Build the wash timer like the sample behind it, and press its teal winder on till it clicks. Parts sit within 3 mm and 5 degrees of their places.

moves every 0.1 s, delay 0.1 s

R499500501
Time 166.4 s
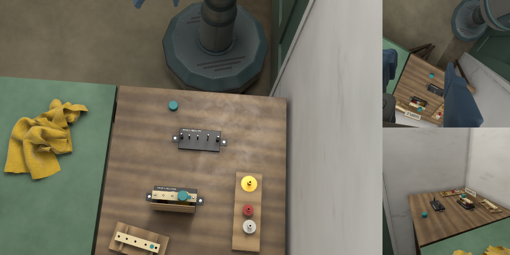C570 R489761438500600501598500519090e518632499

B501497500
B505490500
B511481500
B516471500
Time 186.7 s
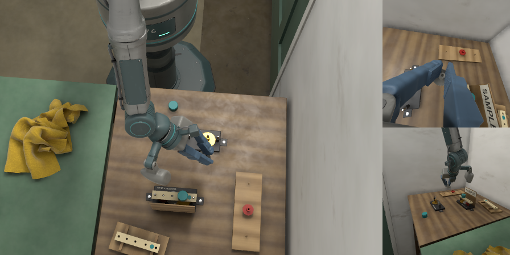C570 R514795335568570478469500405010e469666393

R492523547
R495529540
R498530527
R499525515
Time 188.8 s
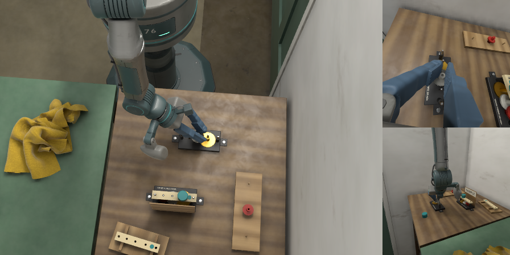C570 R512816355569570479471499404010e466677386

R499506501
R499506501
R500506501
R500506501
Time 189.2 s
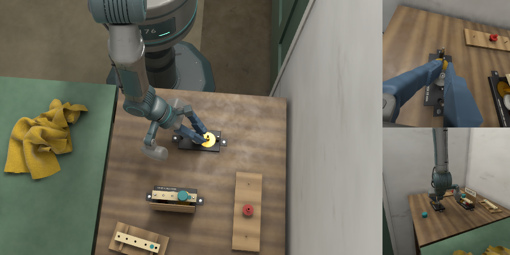C570 R512818355569570478471499404010e466679385

R499506501
R499506501
R499504501
R499500501
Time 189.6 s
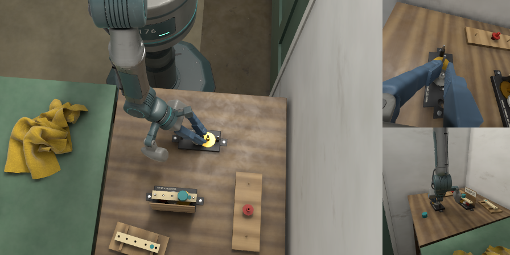C570 R512820355569570479471499404010e467682384

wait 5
R499500501500500500510
R499500501500500500508
hold
hold
hold
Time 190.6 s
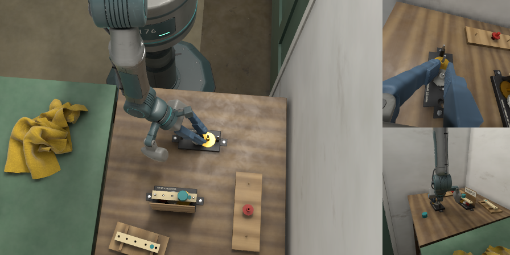C570 R512820355568570479471499404020e467682384

R499499500
R499498499
R499492499
R499483500500500500505
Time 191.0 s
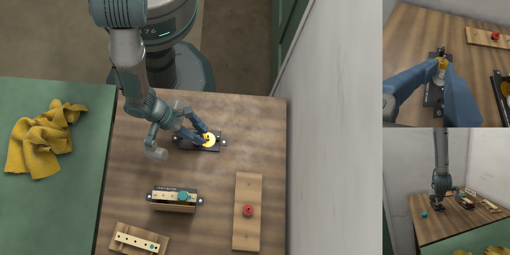C570 R512820354568570479471500404018e467681384

R502472496
R507464487500499500512
R514464476
R520469465500498500507
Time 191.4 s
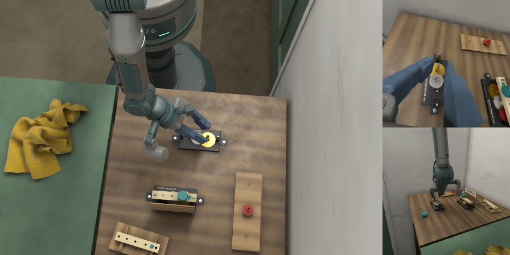C570 R514807350568570479471500404030e469670391

R524476458500498499500
R525481455500498499505
R525485454500498500500
R526488453500498500505
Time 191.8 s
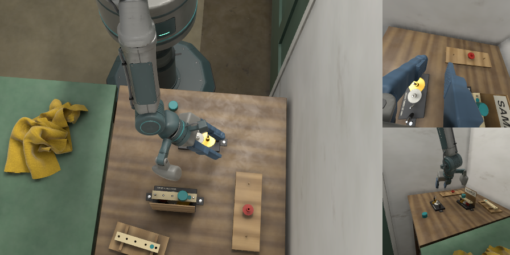C570 R523799335569570482474500403042e473669391

R526492453499498499500
R526496453
R526503453499499499500
R526512455500498500503
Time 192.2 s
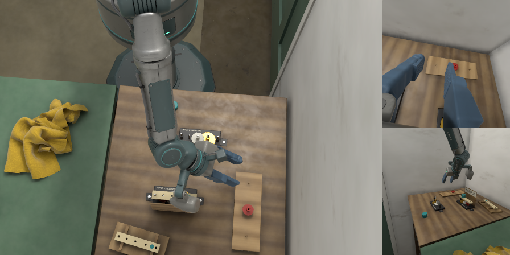C570 R534795315570570484477500403047e479678387

R521525461
R516536471499500499500
R510539482
R504534492499500499500
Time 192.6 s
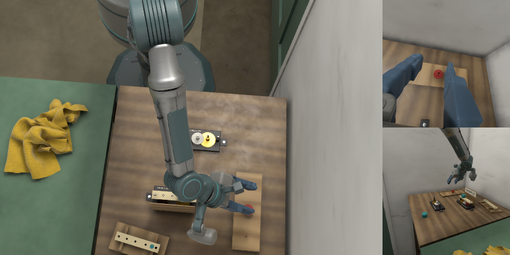C570 R544804298570570486480501402050e484698379

R500522498
hold
R498502501
hold
